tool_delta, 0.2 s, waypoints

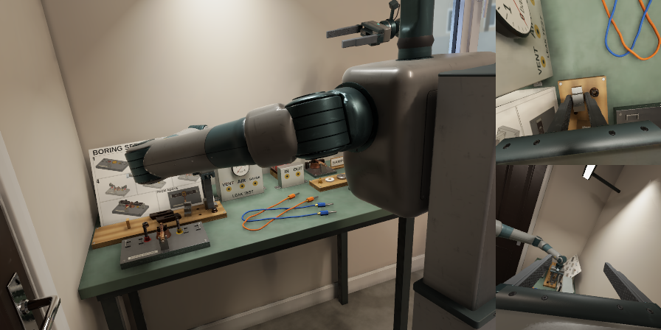R 320 -16 1249, -99 7 -14, -15 -28 95, 128. L -196 509 1113, 0 100 0, 34 0 -94, 33. Base. Camera 546, -3 32 95, 99 10 0

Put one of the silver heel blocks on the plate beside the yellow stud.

R500500500 L500500485500500499467 B500500500
